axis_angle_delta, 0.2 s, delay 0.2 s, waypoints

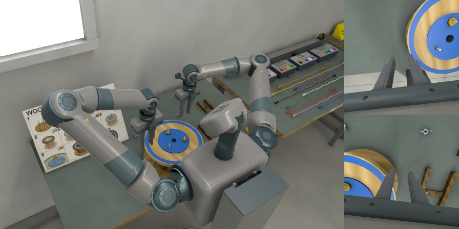R 523 -196 1020, 0 1 -100, 3 -100 -1, 33. L 376 123 1098, 0 0 -100, 4 -100 0, 34. Base. Camera -363 559 2115, 57 -43 -69, -54 -84 8

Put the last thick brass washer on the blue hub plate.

right position: 2.2 -13.8 -4.1; rotation: -0.23 0.01 -0.97 2.1; gripper: 4.5
left position: 0.0 0.0 0.0; rotation: 0.29 -0.15 -0.94 0.5
base: -0.1 0.0 0.0
